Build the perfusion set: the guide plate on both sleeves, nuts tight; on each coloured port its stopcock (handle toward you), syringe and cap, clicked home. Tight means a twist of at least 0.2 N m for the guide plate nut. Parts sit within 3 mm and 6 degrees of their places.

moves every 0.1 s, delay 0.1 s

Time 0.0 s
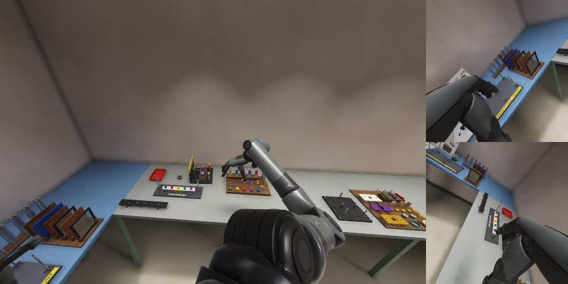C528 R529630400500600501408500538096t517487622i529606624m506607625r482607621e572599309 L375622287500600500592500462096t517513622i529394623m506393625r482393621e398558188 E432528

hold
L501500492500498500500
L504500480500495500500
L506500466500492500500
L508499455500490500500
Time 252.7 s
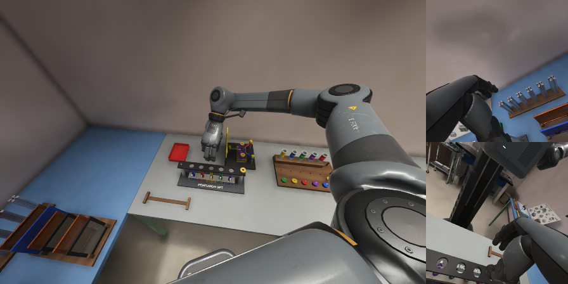C548 R500617343499600496461496408039t517519623i526575625m506575624r487540566e576549323 L334591256500600500600500506096t517513622i529394623m506393625r482393621e401503189 E483548

B500500569
B500500562
B500500552
L501499501 B500500541
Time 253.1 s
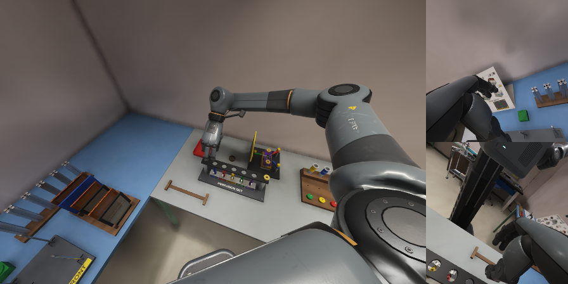C548 R500617343499600496461496408039t517519623i526575625m506575624r487540566e575549324 L334591256500600500600500506096t517513622i529394623m506393625r482393621e402503187 E483548

R502500500 B500500527
L501499502 B500500513
R502500500 L502499502
hold
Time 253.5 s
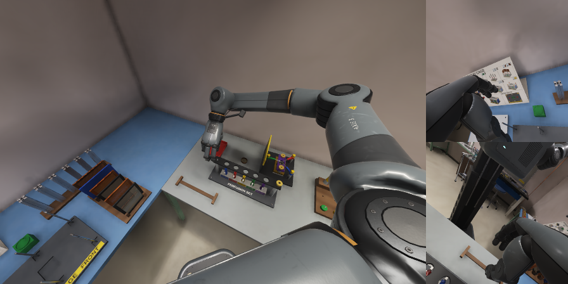C548 R501617343499600496461496408039t517519623i526575625m506575624r487540566e577549323 L334591257500600501600500506096t517513622i529394623m506393625r482393621e401503189 E483548

hold
R500500500
hold
hold
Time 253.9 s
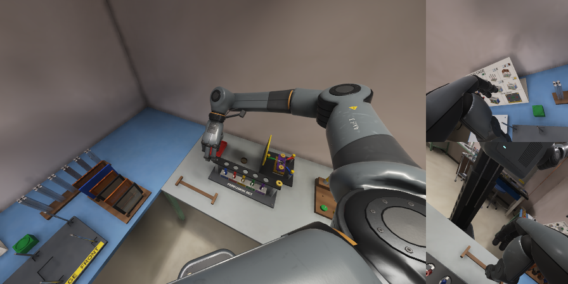C548 R501617343499600496461496408039t517519623i526575625m506575624r487540566e577549323 L334590257500600500600500506096t517513622i529394623m506393625r482393621e401503189 E483548

hold
hold
Re501508500
Re503518498
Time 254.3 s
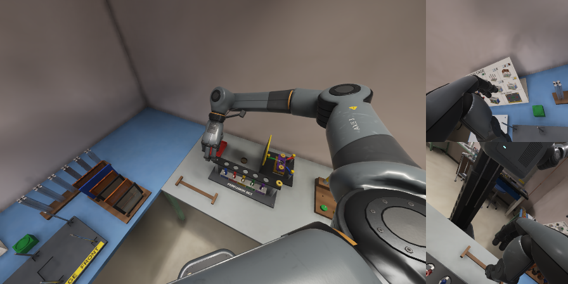C548 R501617343499600496461496408039t517519623i526575625m506575624r487540566e577550323 L334590257500600500600500506096t517513622i529394623m506393625r482393621e401503189 E483548

Re503526497
R500500500e502528496
R500501499e501529495
Re498529495
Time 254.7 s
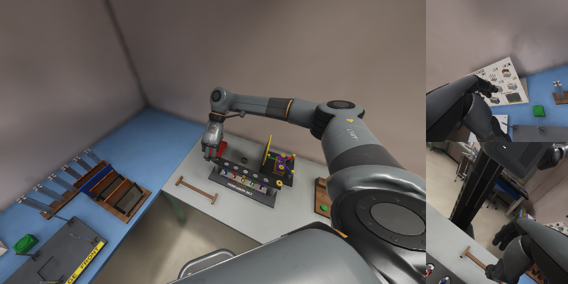C548 R501617343499600496460496408039t517519623i526575625m506575624r487540566e578559321 L334590257500600500600500506096t517513622i529394623m506393625r482393621e401503189 E483548

R499500500500499500500e496529494
Re494531493
Re492530493
Re492528492
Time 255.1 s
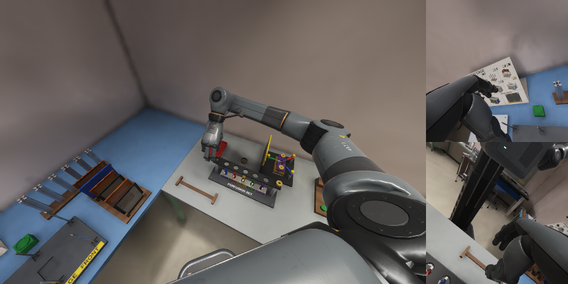C548 R501617343498600496461496408039t517519623i526575625m506575624r487540566e576575318 L334591257500600500600500506096t517513622i529394623m506393625r482393621e401503189 E483548

R499499499e490528491
Re487528490
Re485527490
Re483525490
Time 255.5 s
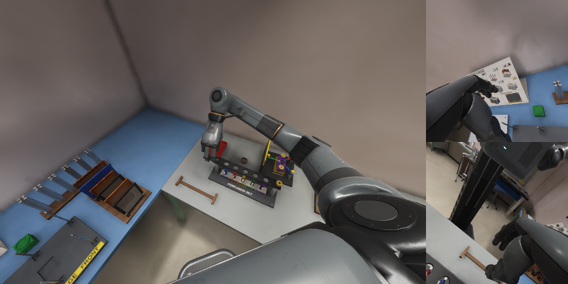C548 R501617343498600496461496408039t517519623i526575625m506575624r487540566e571587314 L334591257500600500600500506096t517513622i529394623m506393625r482393621e401503189 E483548

Re488517493
hold
hold
hold
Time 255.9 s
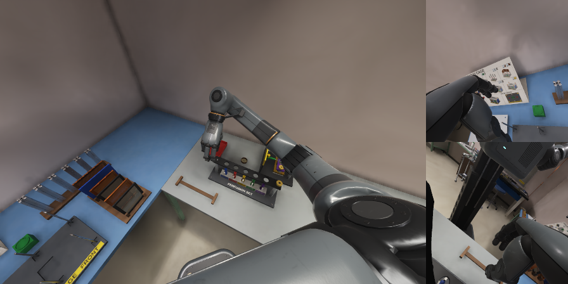C548 R501617343499600496461496408039t517519623i526575625m506575624r487540566e568591312 L334590257500600500600500506096t517513622i529394623m506393625r482393621e401503189 E483548

R509502493
R519506485500499500500e527498491
R530509477500498500500e542491488
R537511471e552484484
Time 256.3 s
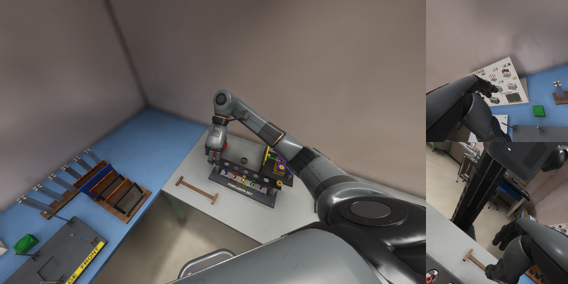C548 R508619337499600497462496408039t517519623i526575625m506575624r487540566e578590309 L334591257500600500600500506096t517513622i529394623m506393625r482393621e401503189 E483548

R542513467500498500500e556475481
R545513466499498501500e554471476
R547512467498496501500e547476471
R548511470499495500500
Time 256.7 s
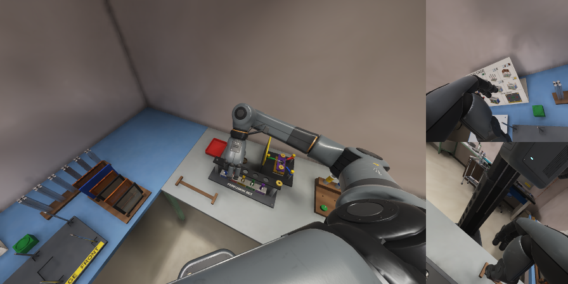C548 R527625323499600497466496406039t517519623i526575625m506575624r487540566e601580298 L334591257500600500600500506096t517513622i529394623m506393625r482393621e401503189 E483548

R550510474499493500500
R553508478499490500500
R555506482499488500500
R555504486499486500500
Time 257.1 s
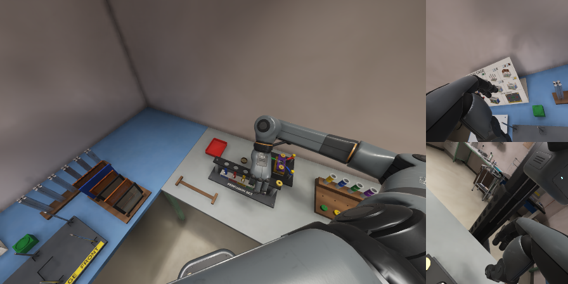C548 R549629313499600496479496402039t517519623i526575625m506575624r487540566e614567285 L334590257500600500600500506096t517513622i529394623m506393625r482393621e401503189 E483548

R556503488500485500500
R557503489500485500500
R557502489500485500500
R557502489500485500500
